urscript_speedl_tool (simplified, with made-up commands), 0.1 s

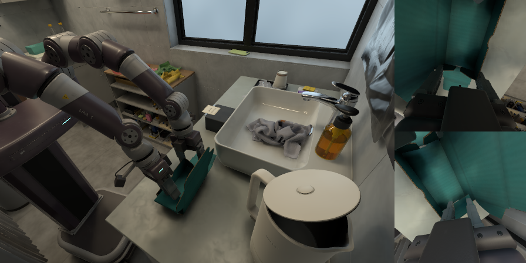R -113 492 309, 37 91 -19, 66 -40 -63, 30. L -55 511 443, 14 98 -13, -87 19 46, 79. Base. Camera 559, -5 64 76, 100 7 0

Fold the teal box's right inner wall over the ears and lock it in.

right: speedl(in_tool([0.000, 0.000, 0.000, 0.00, 0.00, 0.00]), a=5)
right: rq_move(171)
left: speedl(in_tool([-0.001, 0.000, 0.012, 0.05, 0.01, 0.01]), a=5)
left: rq_move(51)
set_base([0.000, 0.000, 0.00])
